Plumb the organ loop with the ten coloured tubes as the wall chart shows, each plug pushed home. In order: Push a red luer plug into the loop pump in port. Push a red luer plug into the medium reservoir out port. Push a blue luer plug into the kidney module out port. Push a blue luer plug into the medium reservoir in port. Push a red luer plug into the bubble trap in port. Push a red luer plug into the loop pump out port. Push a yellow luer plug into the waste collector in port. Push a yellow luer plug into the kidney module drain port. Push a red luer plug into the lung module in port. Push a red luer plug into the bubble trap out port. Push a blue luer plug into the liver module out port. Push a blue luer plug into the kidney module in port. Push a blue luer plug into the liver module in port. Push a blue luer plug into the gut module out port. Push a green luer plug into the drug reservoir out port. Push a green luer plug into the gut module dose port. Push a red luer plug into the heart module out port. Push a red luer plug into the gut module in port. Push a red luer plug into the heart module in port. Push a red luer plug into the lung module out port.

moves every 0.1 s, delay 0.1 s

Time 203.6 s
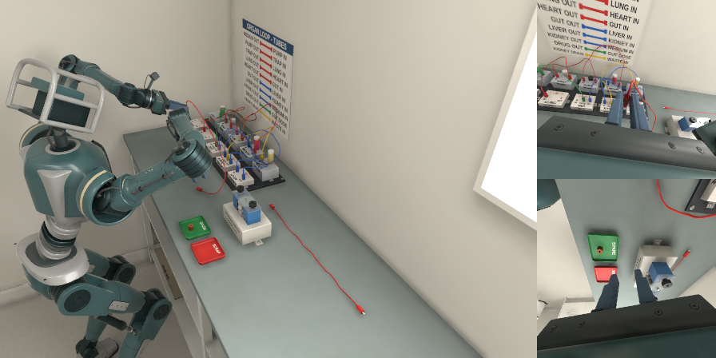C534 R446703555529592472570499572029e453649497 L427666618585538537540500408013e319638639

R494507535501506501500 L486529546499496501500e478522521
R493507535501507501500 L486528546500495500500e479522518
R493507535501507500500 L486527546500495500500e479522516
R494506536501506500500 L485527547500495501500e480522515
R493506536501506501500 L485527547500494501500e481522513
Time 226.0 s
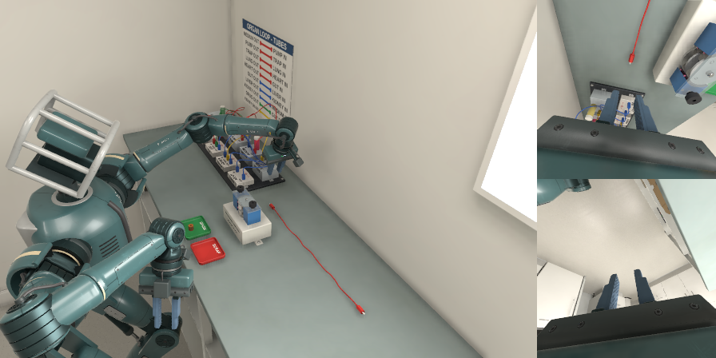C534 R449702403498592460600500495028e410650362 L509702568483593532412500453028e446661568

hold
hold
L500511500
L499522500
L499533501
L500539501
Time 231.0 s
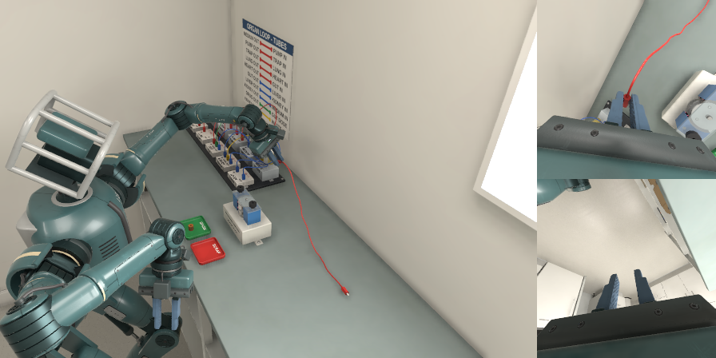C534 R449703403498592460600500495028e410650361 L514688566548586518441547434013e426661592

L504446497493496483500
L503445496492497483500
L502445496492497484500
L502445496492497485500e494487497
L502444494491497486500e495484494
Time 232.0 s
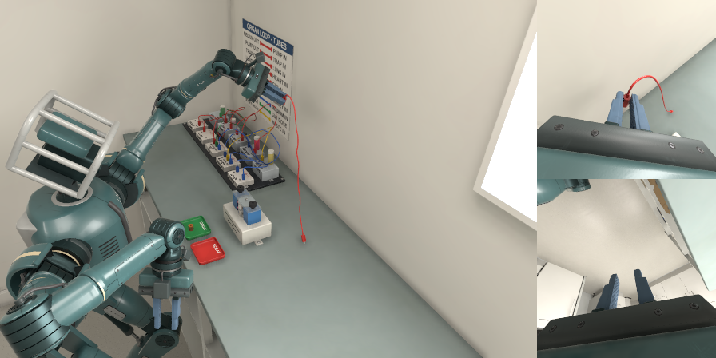C534 R449703403498592460600500495028e410650361 L516628560585552505477544413013e420649588

L498447485490496491500
L497448482490496492500e501476474
L496451477490496493500e500475470
L495455470490496494500
L494462464490496495500
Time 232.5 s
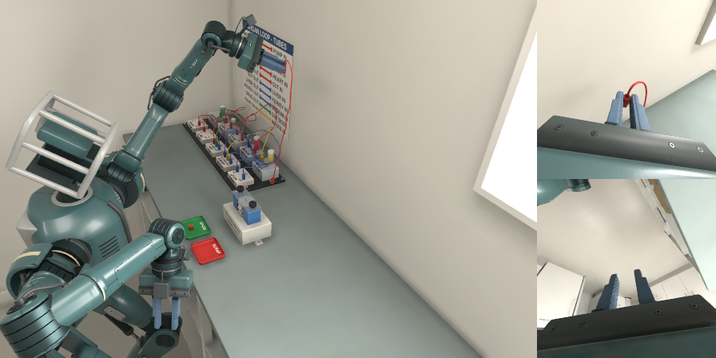C534 R449703403498592460600500495028e410650361 L514600550592540502490529405013e422637574

L492468459490495495500
L491478457491495496500
L491487458491495498500
L492494462492495499500
L493498466493496499500
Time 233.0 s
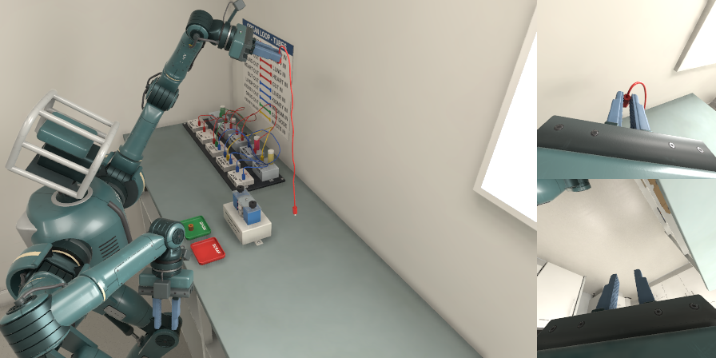C534 R449703403498592460600500495028e410650361 L509587528594534504500512401013e422627556

L494501470494497500500
L495502473495497500500
L495502477496497500500
L496502482496498501500
L497502487497498501500
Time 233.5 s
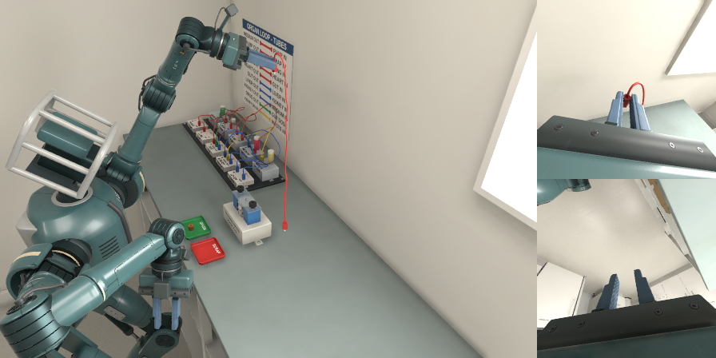C534 R449703403498592460600500495028e410650361 L507587513594535507507502400013e422624547

L498502491498498500500
L499501495
hold
hold
hold
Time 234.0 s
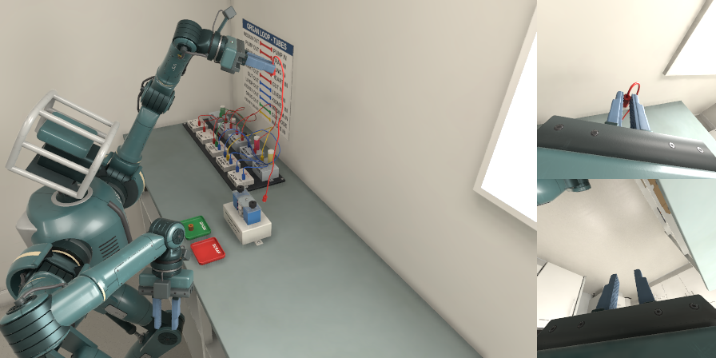C534 R449703403498592460600500495028e410650361 L506588509593535508509499400013e422624544

hold
hold
B499501502
B498506512
B495514527
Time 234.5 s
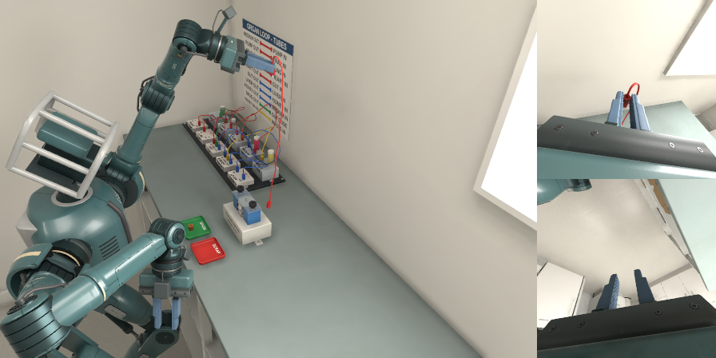C534 R449703403498592460600500495028e410650362 L505588510593535509509499400013e422624544

B491521542
B488526553
B487529559
B487528558
B488525552
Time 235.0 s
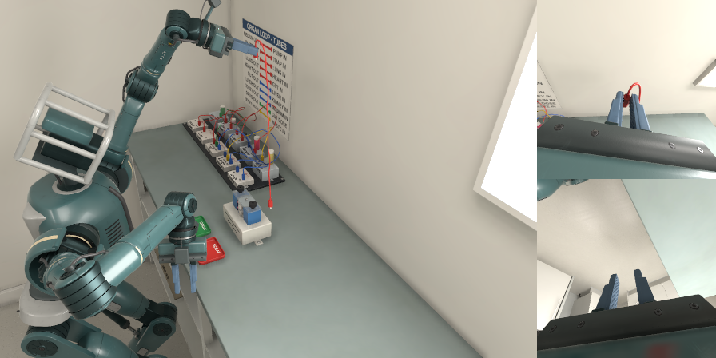C534 R456703433506592460599500514028e423650382 L492588548590535525527499404013e405624563

B491520541
L500499498 B495513526
B498505511
B499505511
B499511523
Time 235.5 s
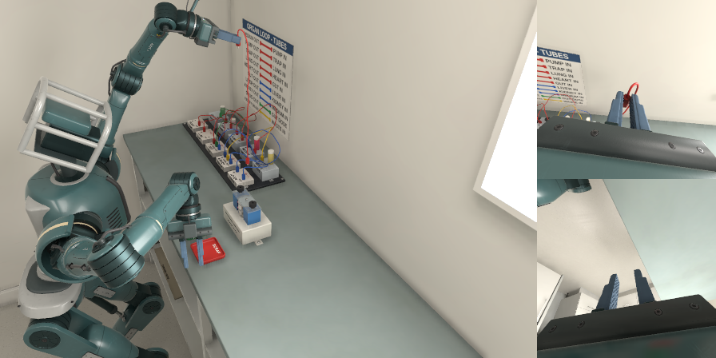C534 R457703451510592461597500525028e432650400 L480588569587535535538499407013e389624577

B498520539
B497526550
B496530557
B495530558
B496527553
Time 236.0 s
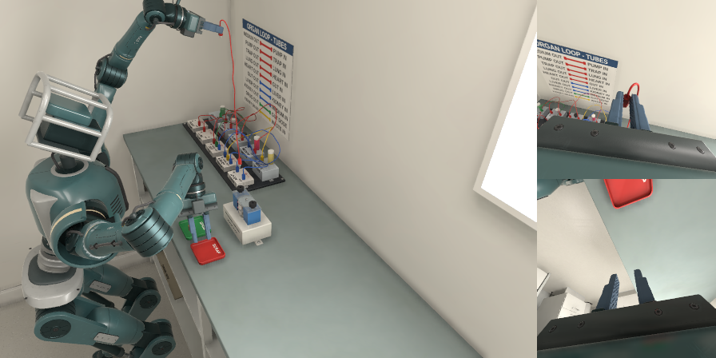C534 R459703480516592464591500541028e441650422 L461588601579535550553499415013e373624591

B497522543
B498515529
B499507514
B501504509
B502509519
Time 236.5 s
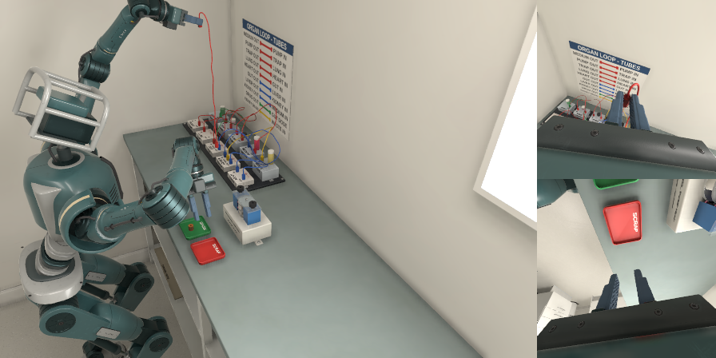C534 R456702501521592466586500552028e447650444 L443588621573535559563499422013e355624602

B503517534
B504525548
B505529556
B505531558
B505529555
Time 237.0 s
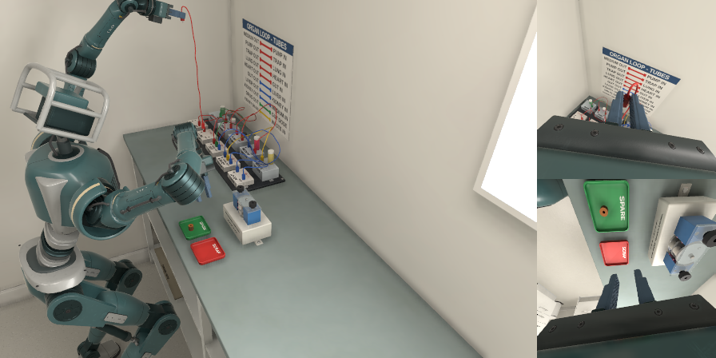C534 R453703529526592470576500565028e452650468 L421588645563535570575499433013e339624611

B504525547
B503518535
B502510520
hold
hold
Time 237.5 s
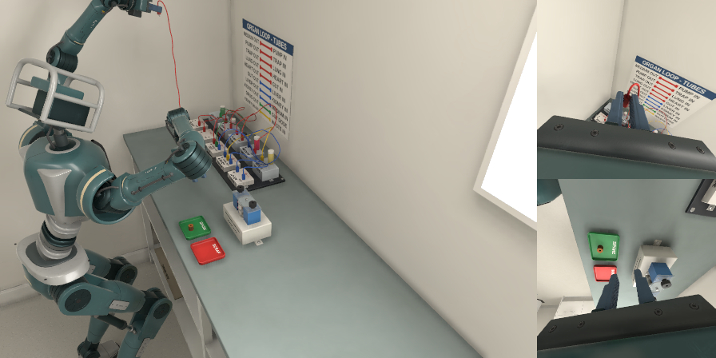C534 R446702553530592473567500574028e453650496 L399588664553535577583499444013e320624620

hold
hold
hold
hold
hold
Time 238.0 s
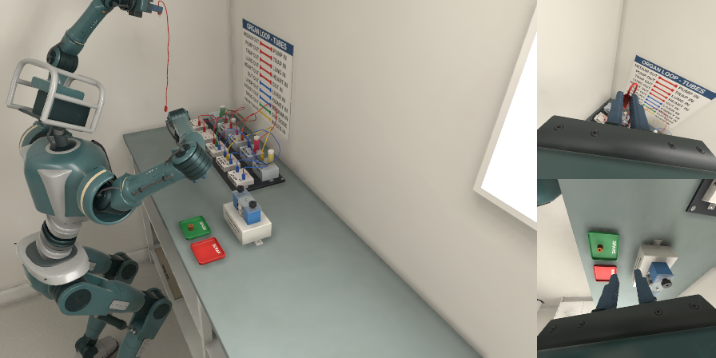C534 R446703552530592473567500574028e453650495 L400588663553535577583499444013e320624620

hold
hold
hold
hold
hold
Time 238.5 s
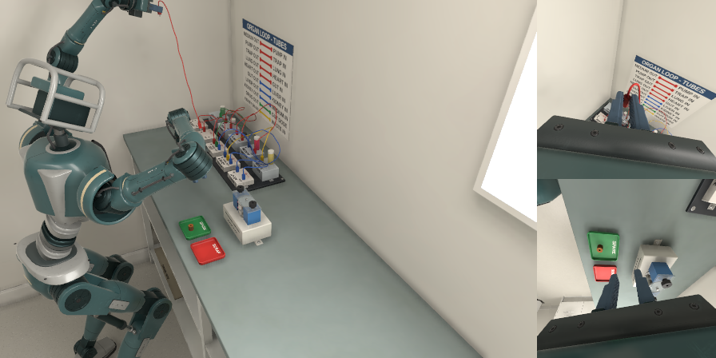C534 R446703552530592473567500574028e453650496 L399588663553535577583499444013e320624620

hold
hold
hold
hold
hold
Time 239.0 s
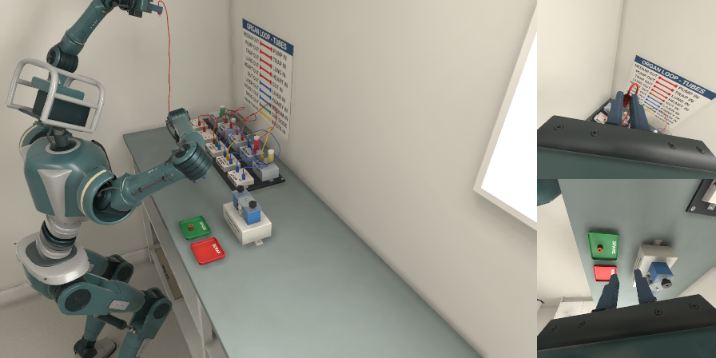C534 R446703552530592473567500574028e453650496 L399588663553535577583499444013e320624620

hold
hold
hold
hold
hold
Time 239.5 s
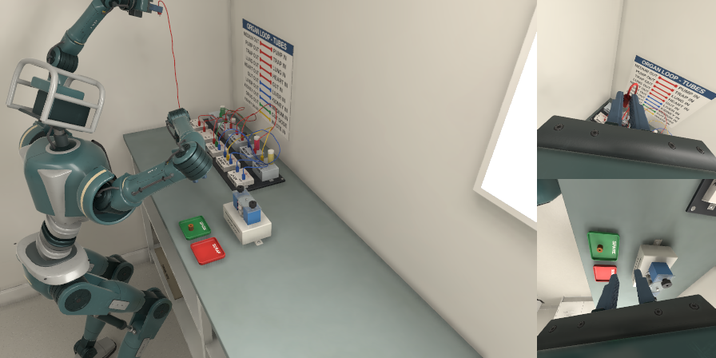C534 R446703552530592473567500574028e453650496 L399588663553535577583499444013e320624620

hold
hold
hold
hold
hold
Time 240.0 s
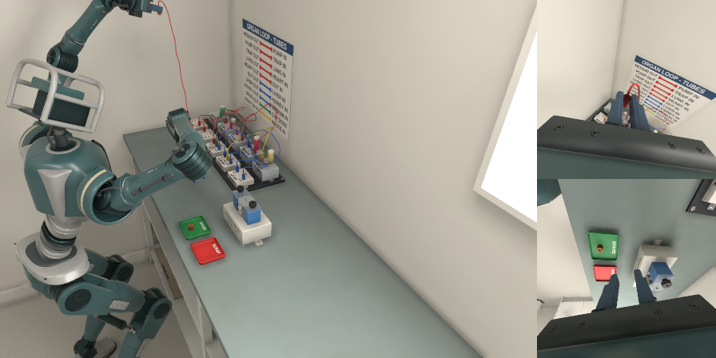C534 R446703552530592473567500574028e453650496 L399588663553535577583499444013e320624620

hold
L502501494500502500500
L505503487500504500500
L509504480500506500500
L512505474500508500500
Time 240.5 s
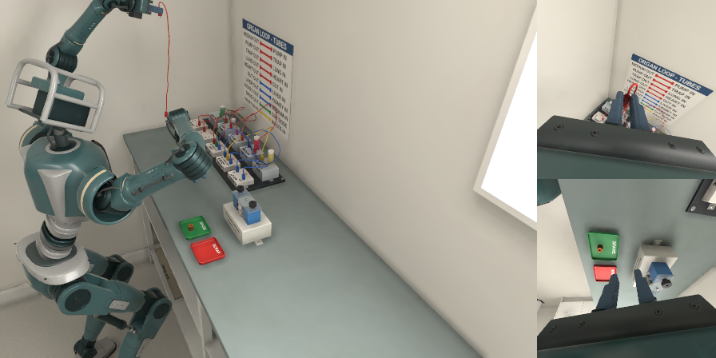C534 R446703552530592473567500574028e453650496 L401588660556535575581499441013e319624620

L514507467500510500500
L516509461499512501500
L520510453499513501500
L523511447500514501500
L523512444500515500500
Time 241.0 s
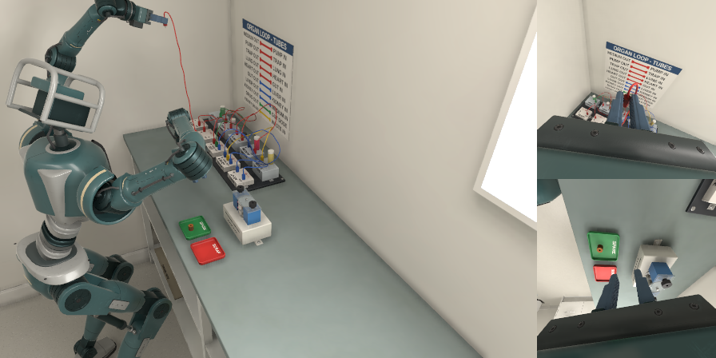C534 R446703552530592473567500574028e453650496 L410593638570536562566500425013e318624620

L522512445499515500500
L522513445499514501500
L523513445500513501500
L522513445500512500500
L521513446500512500500
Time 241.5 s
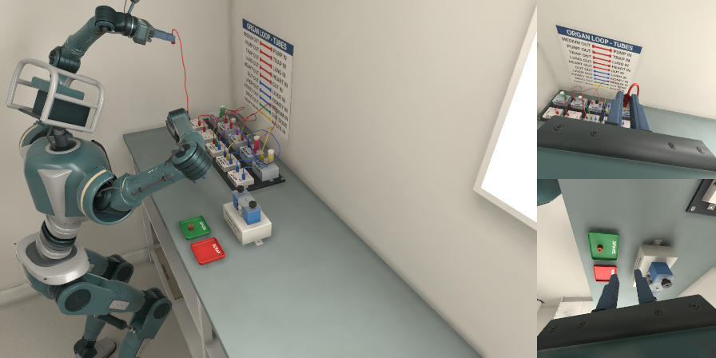C534 R446703552530592473567500574028e453650496 L423600608583536542544501410013e324623617

L521514446500512500500
L522516446500511501500e516499482
L521518447500510501500
L520520449500510500500
L518529455499509500500
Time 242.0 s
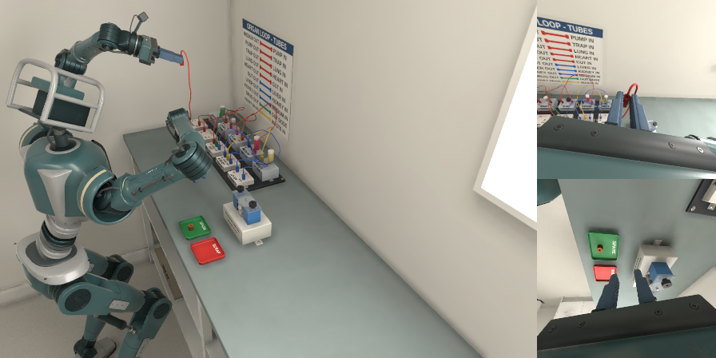C534 R446703552530592473567500574028e453650496 L435609578590537524525501403013e333623608

L515538465500508500500
L507545488500508500500
L498548511500508501500
L492546529499507501500
L490542536500506501500
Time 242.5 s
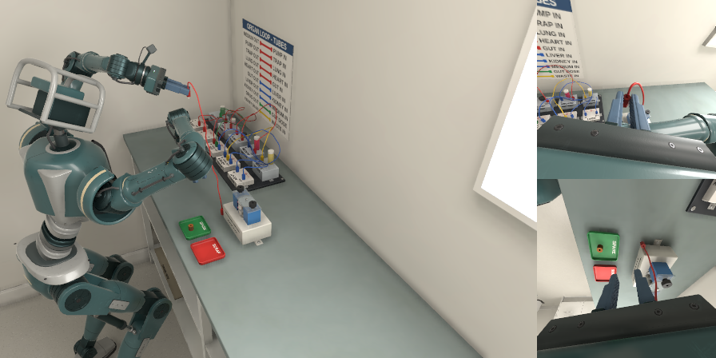C534 R446703552530592473567500574028e453650496 L439631571592537510510501401013e337627613

L489539540500506501500
L488536542500505501500
L487534544500504501500e475524538
L487533545500504501500e473525534
L487532545500503501500
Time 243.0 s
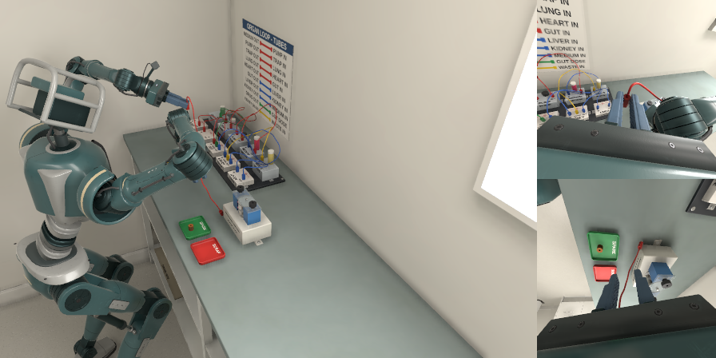C534 R446703552530592473567500574028e453650496 L433651594592538501500501400013e326639638

R500500503 L487531546500502501500
R498502513500503500500 L486531547500502501500
R495505525500505500500 L486530547
R494506533501506500500 L486529548500501501500e470527516
R494507534501507501500 L487528548e471524512
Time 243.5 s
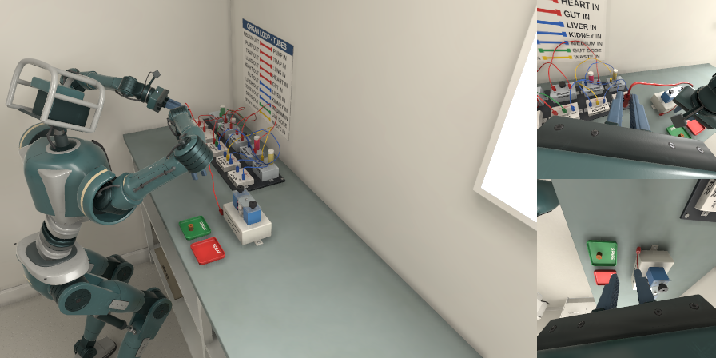C534 R445704560528592472571500571028e453648502 L425669619592540497496501400013e310656653

R494507534501507501500 L487528547e472525510
R494507535501507500500 L486529548e474525508
R494506535501507500500 L486528549500498501500
R494506534501507500500 L486527549
R495507534501507501500 L487527549500498501500
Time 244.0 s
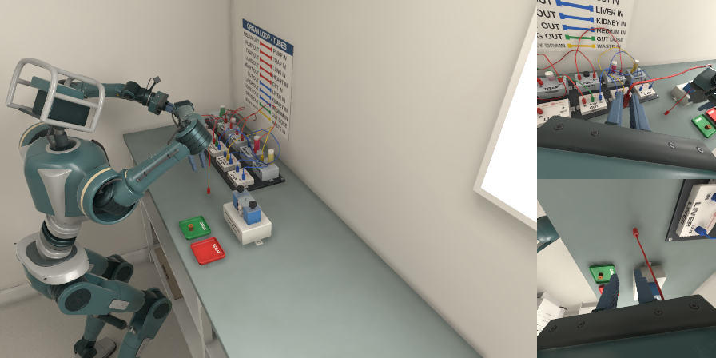C534 R441707579523592470580500560028e450646523 L417684646591541498497501400013e295670658

R494507535501507501500 L486527550500497500500
R494506534501507500500 L486527550500496500500
R494506534501506500500e486505531 L486527550500495501500
R494506535502506500500 L486526550500495501500
R494506535502507500500 L486526550501495500500
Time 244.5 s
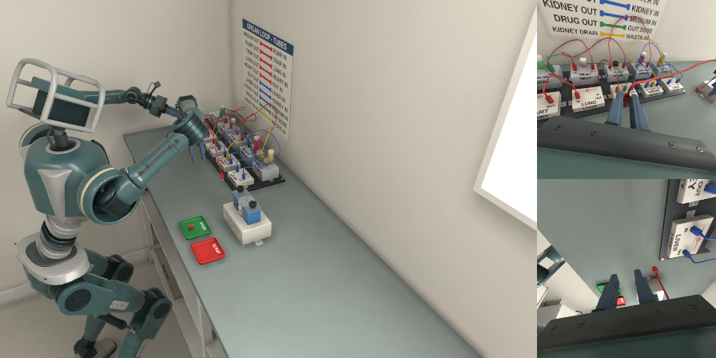C534 R438711598518593468587500549028e444649541 L410699673591542503503500400013e286682659

R494507534501507500500 L486527551501494500500
R495507533501506501500 L486526549500494501500e500510500
R496505527501505501500 L489520539500495501500e500507500
R497503518501504500500 L493513526500496500500
R499502508 L497507513
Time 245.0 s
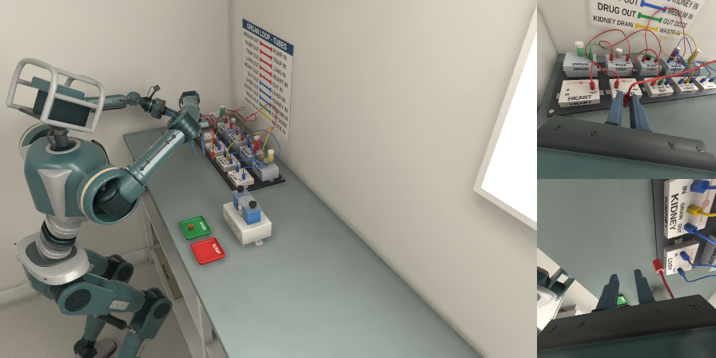C534 R435714615513594467592501539028e436656558 L402712697590543511513500401013e285690659

R500500502 L499502504
hold
hold
R500500500
hold
